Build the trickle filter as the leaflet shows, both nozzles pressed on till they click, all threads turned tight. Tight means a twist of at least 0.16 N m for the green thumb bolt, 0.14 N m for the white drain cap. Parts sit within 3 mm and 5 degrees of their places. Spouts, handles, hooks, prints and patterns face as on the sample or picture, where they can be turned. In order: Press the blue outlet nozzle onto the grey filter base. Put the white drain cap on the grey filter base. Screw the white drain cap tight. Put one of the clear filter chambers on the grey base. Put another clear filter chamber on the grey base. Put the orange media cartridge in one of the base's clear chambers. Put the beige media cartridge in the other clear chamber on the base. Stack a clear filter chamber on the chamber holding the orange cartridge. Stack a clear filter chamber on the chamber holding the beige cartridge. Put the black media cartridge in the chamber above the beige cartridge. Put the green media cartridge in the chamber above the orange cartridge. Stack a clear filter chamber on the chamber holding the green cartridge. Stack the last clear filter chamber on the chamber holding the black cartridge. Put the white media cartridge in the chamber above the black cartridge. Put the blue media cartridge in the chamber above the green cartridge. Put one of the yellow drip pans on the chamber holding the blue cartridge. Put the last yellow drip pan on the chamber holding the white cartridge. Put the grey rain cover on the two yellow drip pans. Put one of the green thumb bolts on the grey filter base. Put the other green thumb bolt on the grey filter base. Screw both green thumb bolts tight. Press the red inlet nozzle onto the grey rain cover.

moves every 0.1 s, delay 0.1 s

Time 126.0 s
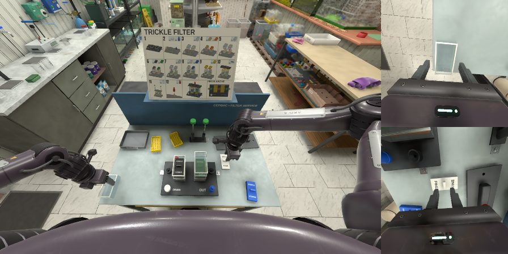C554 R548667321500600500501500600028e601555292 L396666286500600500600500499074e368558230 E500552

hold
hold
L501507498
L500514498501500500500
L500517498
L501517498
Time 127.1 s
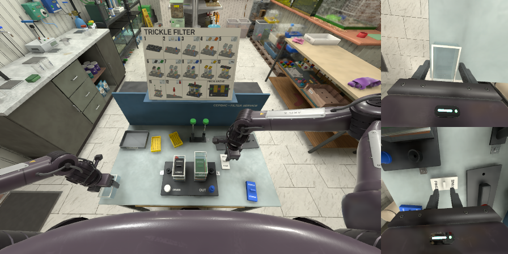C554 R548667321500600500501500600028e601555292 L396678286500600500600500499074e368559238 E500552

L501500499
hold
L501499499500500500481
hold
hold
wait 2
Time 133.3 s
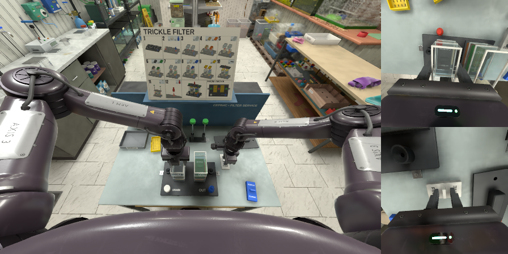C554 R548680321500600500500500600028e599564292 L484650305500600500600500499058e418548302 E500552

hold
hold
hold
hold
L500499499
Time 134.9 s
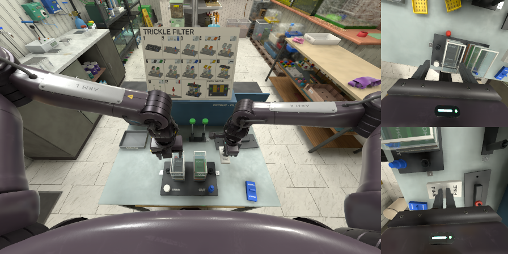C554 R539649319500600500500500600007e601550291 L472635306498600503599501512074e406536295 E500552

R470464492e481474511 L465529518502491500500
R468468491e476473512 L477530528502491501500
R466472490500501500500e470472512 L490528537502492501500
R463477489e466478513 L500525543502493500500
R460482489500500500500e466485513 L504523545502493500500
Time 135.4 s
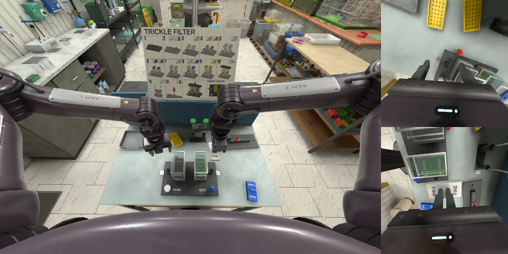C554 R521633314500600500501500600007e588536297 L462651323497600505596501528074e405545296 E500552

R457488488e460485512 L506522545502493501500
R456493488e458488511 L507521544503493500500
R456496488e459495510 L507520542503493500500
R457499487e460502509 L506519539502494500500
R461502488e463505507 L506516533502495500500
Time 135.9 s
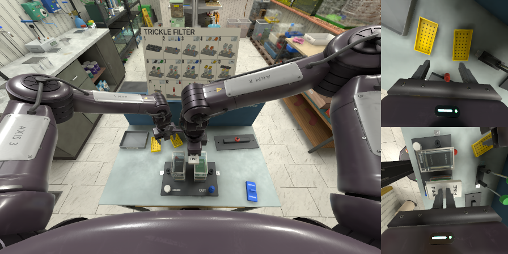C554 R497630308501600500501500600007e565532303 L465663347496600508591501540074e419554303 E500552

R466503490e466505504 L506513526502496500500
R474505492 L504508517502497500500
R482508494 L502504509
R491509496 L502501504
R498508498
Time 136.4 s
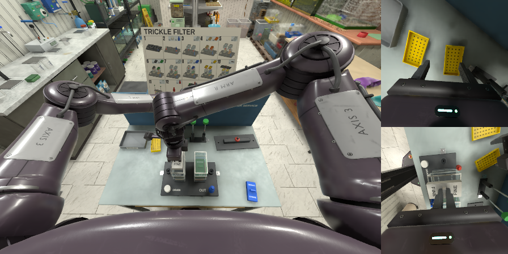C554 R484633304501600500500500600007e552535304 L467668356495599509590500545074e426558304 E500552

R501504499
R502501499
hold
hold
hold
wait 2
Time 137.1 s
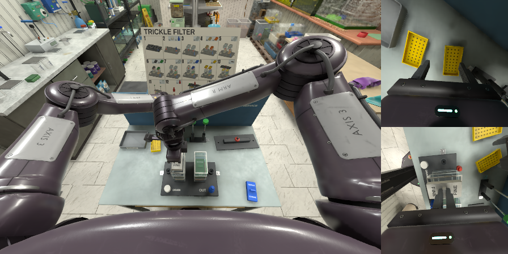C554 R484635304500600500500500600007e552536304 L467668357495599510590500545074e426558304 E500552

hold
hold
R502499499 L502499499
R503499499
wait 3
R499504499
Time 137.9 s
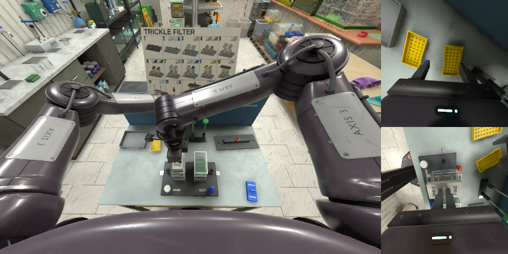C554 R485635304500600500500500600007e552536304 L467668357495599510590500545074e426558304 E500552

R499510500
R500517499
R500522499
R501523499
R501520499500500501500
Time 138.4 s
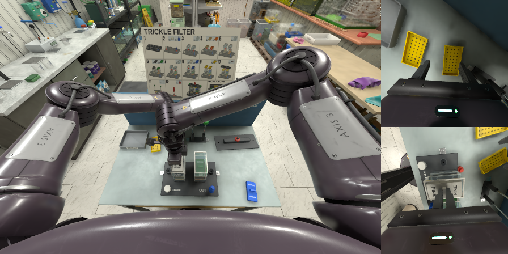C554 R484645304500600500500500600007e550542306 L467668357495599510590500545074e426558304 E500552

R501514499
R501509499500500500515
hold
R500501498
R500500499
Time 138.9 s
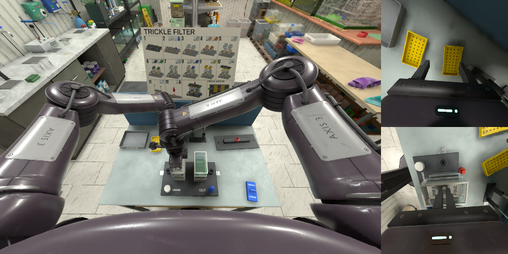C554 R484649304500600500500500600011e549545306 L467668357495599510590500545074e426558304 E500552

hold
R501499499
R501497499 L502499498
R501488499e502491499 L507499498500499500500
R502479498e505486498 L513499498
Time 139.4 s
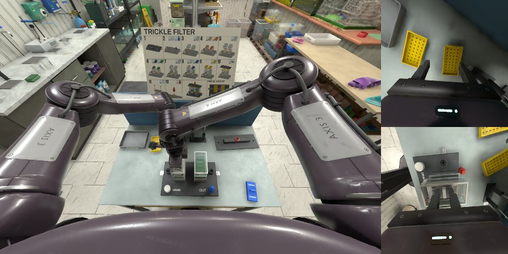C554 R484648304500600500500500600022e549543306 L468668357495599510589500545074e427558305 E500552

R508476497500501500500e511485498 L515499498
R516478495500502500506 L514499498
R529485492 L511499498
R542492489500502500500 L507499498
R549496487
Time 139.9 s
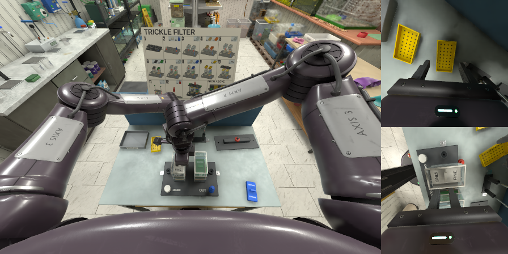C554 R496638302500600500503500600022e563537304 L474668356495599509589500545074e432559305 E500552

R551498486500502500500e548495489
R552502485500503500500e548495485
R551506485500503500500 L500499498
R550510486500502499500
R549513486500502499500
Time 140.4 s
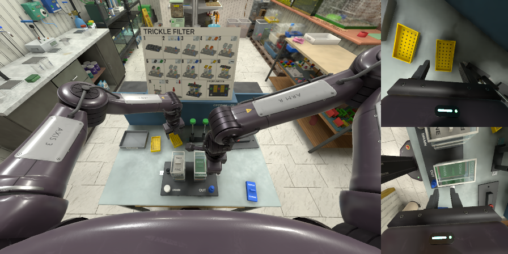C554 R524640295499600500508500600028e589536296 L474667356495599510589500545074e431559306 E500552

R548517486500502500500
R547520487500502500500e547522468
R546521487500503499500e547530462
R546521487500503499500e543531455
R546521487500502500500e540527447
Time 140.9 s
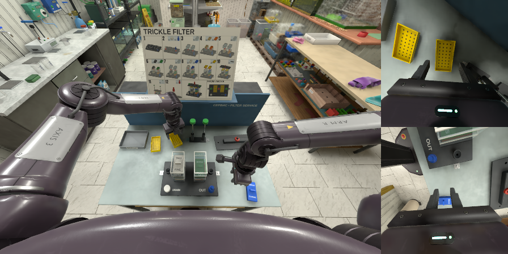C554 R550651288500600500512500599028e615549276 L474667356495599510589500545074e431559305 E500552

R546521488500502500500e534523441 L499499499
R544520488500502499500e525519444
R540519488500502499500e517514449
R531517491501502499500
R521516494
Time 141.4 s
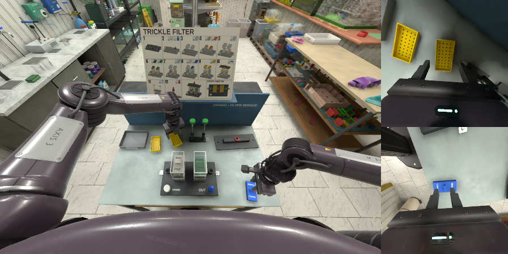C554 R573663283500600500516500599028e628558247 L474667357495599510589500545074e431559306 E500552

R511513497500501500500
R503510499
hold
R498501499
hold
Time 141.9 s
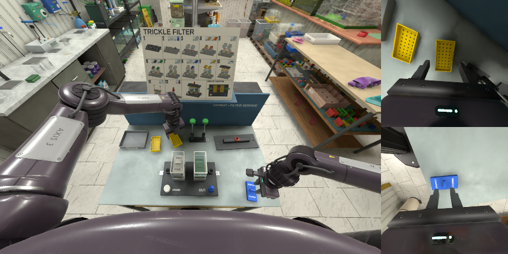C554 R576667282500600500517500599028e628559245 L474668357495599509589500545074e431559306 E500552

R499499498
hold
hold
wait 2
R498499499
R497499499 L498499499
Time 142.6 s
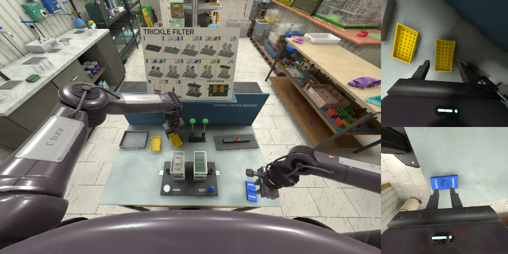C554 R576667282500600500517500599028e628559245 L474668357495599510589500545074e431559306 E500552

hold
hold
hold
R499510500
R499520500
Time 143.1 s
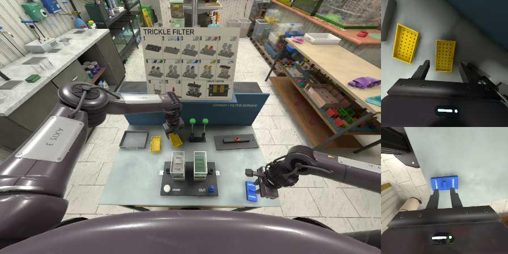C554 R575669282500600500517500599028e628559247 L474667357495599510589500545074e431559306 E500552

R499523500
R499522500
R499517499
R499510499
R499504499 L498499498
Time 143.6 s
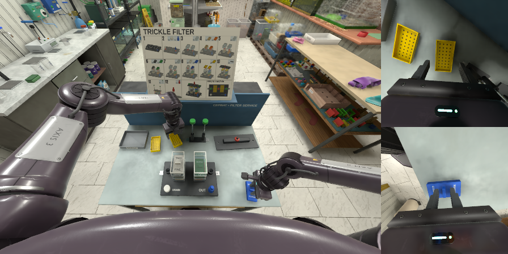C554 R575680282500600500517500599028e626563253 L474667357495599509589500545074e431559306 E500552

hold
hold
R499499499500500499472
hold
hold
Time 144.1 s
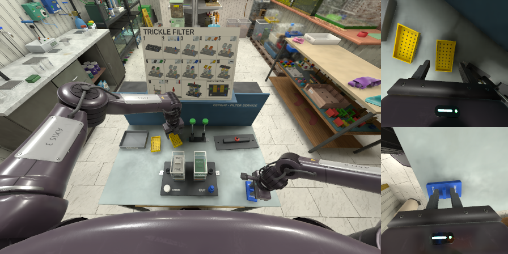C554 R575680282500600500517500599028e626563254 L473667357495599510589500545074e431559306 E500552

hold
hold
hold
hold
hold
R499497499
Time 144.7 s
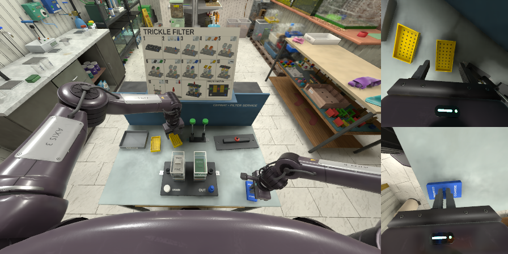C554 R575680282500600500517500599007e626563254 L473667357495599510589500545074e431559306 E500552

R499488499
R496477500
R485468503500498500500
R474462508500497500500
R468460510500497500500
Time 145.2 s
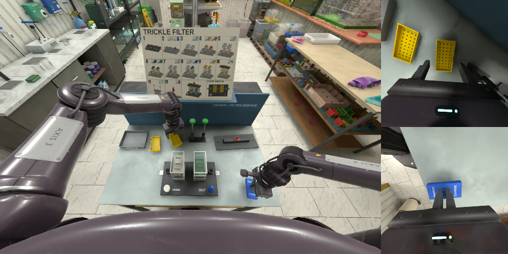C554 R569667284500600500515500599007e626560254 L473667357495599510589500545074e430559306 E500552

R465461512500498500500
R463464512500497500500
R461466512500497500500
R458469513500497500500e469480551
R455471513500497500500e462468552
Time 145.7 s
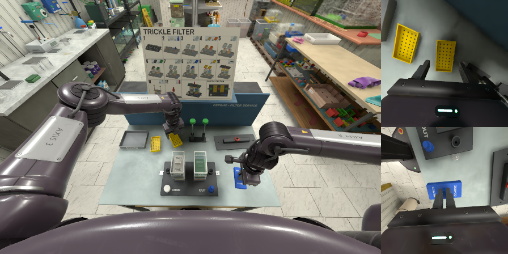C554 R549647291500600500509500600007e616555275 L473668357495599509589500545074e431559306 E500552

R454474515500497500500e457467546
R453478515500498500500e455472539
R452480515500498500500e452474533
R453481514500497500500e454475526
R457483513500497500500e458483520
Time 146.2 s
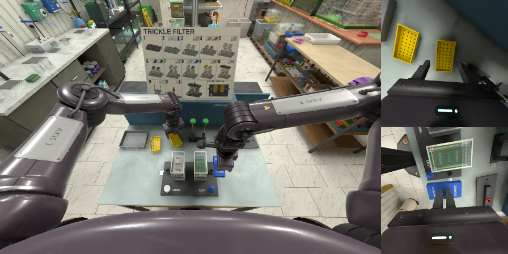C554 R524635300501600500504500600007e591538296 L474667356495599509589500545074e431559305 E500552

R462487512500498501500e463486514
R471494509500498501500e470487509
R481501506e478494506
R491506503e488501504
R498507500
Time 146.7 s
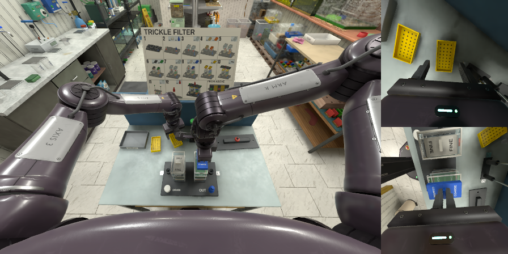C554 R510634305500600500501500600007e577533301 L474668356495599510589500545074e431559305 E500552

R501504499
R501501498500499500500
hold
hold
hold
hold
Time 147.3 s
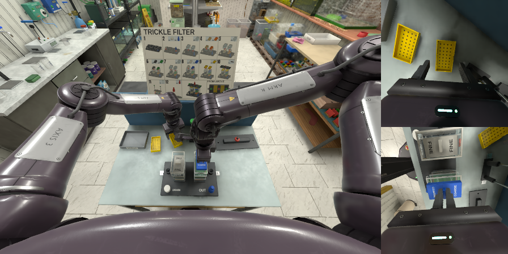C554 R510635305500600500501500600007e576534301 L474668356495599510589500545074e431559305 E500552

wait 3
R501500499
hold
hold
R500499498
hold
R500500499 L500501499
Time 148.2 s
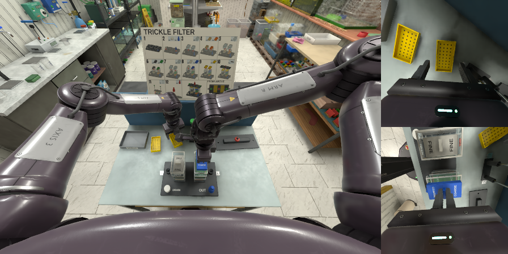C554 R510635304500600500501500600007e576534301 L474668356495599510589500545074e431559305 E500552

R499504499 L500507499
R499509498 L500515500499500500500
R499516499 L499521500
R500522500501500501500 L499523501
R500523499 L499520501
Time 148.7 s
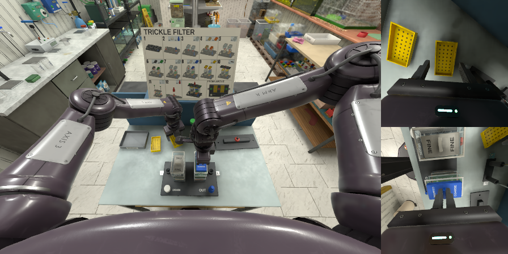C554 R510642305500600500501500600007e575539302 L474677357495600508589500545074e435565305 E500552

R500519498 L500516500
R499514498 L499511499
R500509499 L499506499
R500504499 L499503499
hold
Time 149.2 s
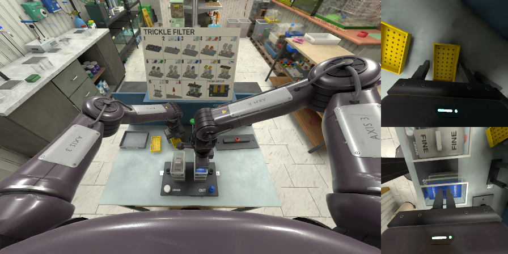C554 R510649305500600500501500600007e574543304 L473683358495600508589500545074e437570305 E500552

hold
R500500498500500500515 L500498499500500500481
hold
hold
hold
hold
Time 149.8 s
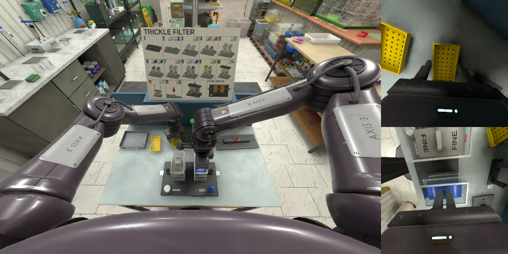C554 R510650304500600500500500600019e574543304 L473683358495600508589500545057e437570305 E500552

hold
R500497499 L499497498
R500488499 L499489498501500500497
R500479500e502485496 L498478496
R504478502 L494469486501500500500
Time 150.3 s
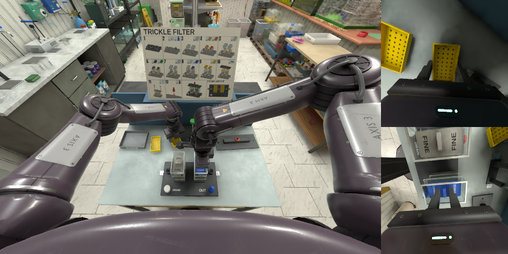C554 R510645304499600500501500600022e575540302 L473678357495599509589500545057e434566305 E500552

R509483505500500500522 L490462477502499499500e467472498
R519494513 L487459472502498499500e464469494
R530506521500499500500 L487460471e466473491
R538512527 L490460470501499500500e470474489
R542513529500499500500 L494459471502499500500
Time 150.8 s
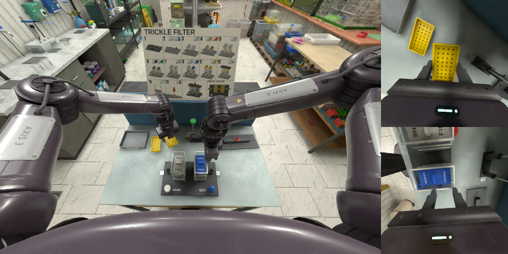C554 R523643314499600500500500600044e586538298 L467656343496599513588497547057e415550301 E500552

R542513529500498500500 L503457472501504500500
R542513529 L512457473499509500500
R542513529501499499500 L521460476498513501500
R542513530501499499500e514513494 L529462480498516502500
R542513530 L534463481498517502500e525471503
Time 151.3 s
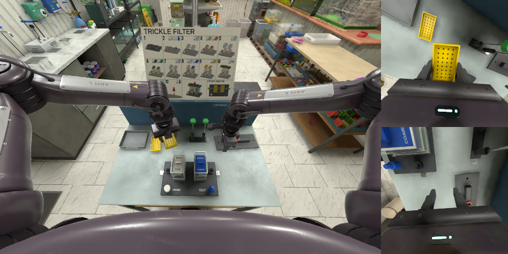C554 R545651331500600500497500600044e597542293 L475634330498599513595498530057e412538298 E500552

R542513530500499500500e509515496 L535466480498516502500e529469502
R541512529501498500500e507517498 L535476477498515501500e528478502
R540512528 L537487474499513501500
R538512528501499500500 L537500471499509500500
R535511526e494516505 L536511470499505499500
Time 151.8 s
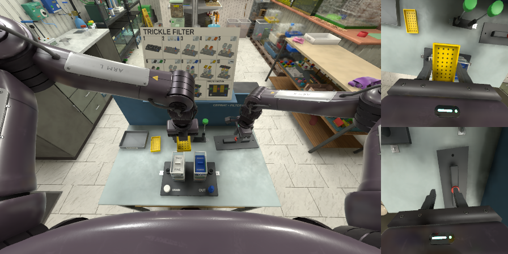C554 R568659348499600500495500600044e599550292 L495624318499599511600501505057e428528300 E500552

R527512520500499499500e493517507 L533518471499503499500
R518512513 L529520474499502500500
R508510507 L522519480500502500500
R502508501 L514517485500502499500
R499504498 L506513491
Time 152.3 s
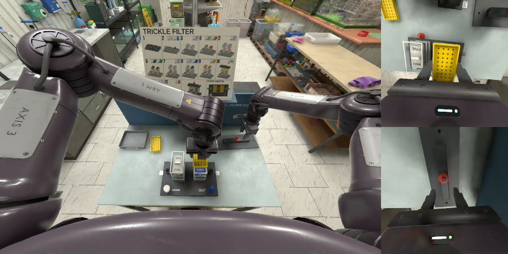C554 R577665355500600500494500600044e596555294 L509634305499599510600501500057e443534303 E500552

L500508497
L498504499
R499499499
hold
hold
hold
